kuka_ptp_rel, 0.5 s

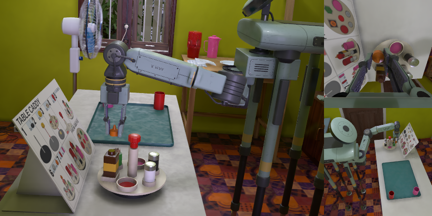R joints -77 107 81 80 74 102 89, 688 322 958, -1 -1 -100, -100 9 1, 28. Torso joints 592. Base. Camera 606 1415 1401, -6 -95 -31, -100 4 7

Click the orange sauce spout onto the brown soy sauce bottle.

PTP_REL {A1 2.76, A2 0.30, A3 3.38, A4 -18.66, A5 2.67, A6 1.29, A7 0.04}
GRIP(0.0)
